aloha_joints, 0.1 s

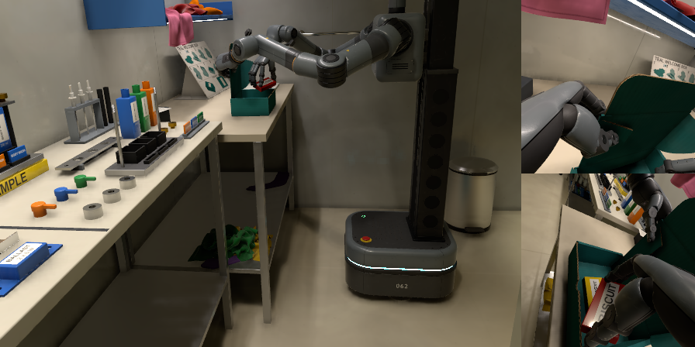R joints 47 40 -32 110 67 -80 2, 576 -47 916, -2 2 -100, 54 84 0, 89, tips 18 -4 124, 28 95 127, 6 107 124, -17 100 121. L joints 50 53 -36 95 81 -43 56, 700 83 986, -1 -82 -57, -100 3 -2, 1, tips 16 -33 123, 24 -50 124, 6 -50 123, -13 -51 120. Torso joints 546. Base. Camera 263 1885 1187, 17 -93 -33, -98 -16 -5
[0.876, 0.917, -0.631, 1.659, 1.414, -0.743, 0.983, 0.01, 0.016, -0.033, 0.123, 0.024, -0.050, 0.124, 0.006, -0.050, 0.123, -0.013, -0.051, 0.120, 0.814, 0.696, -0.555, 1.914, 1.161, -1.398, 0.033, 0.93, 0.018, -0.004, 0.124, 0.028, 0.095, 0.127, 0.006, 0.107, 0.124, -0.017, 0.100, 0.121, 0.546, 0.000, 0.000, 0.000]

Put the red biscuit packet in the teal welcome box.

[0.876, 0.916, -0.634, 1.659, 1.410, -0.743, 0.986, 0.00, 0.021, -0.068, 0.107, 0.022, -0.031, 0.114, 0.006, -0.033, 0.111, -0.013, -0.048, 0.119, 0.895, 0.601, -0.622, 1.764, 1.135, -1.351, -0.006, 0.75, 0.017, 0.007, 0.127, 0.029, 0.098, 0.126, 0.006, 0.095, 0.125, -0.017, 0.095, 0.121, 0.546, 0.000, 0.000, 0.000]
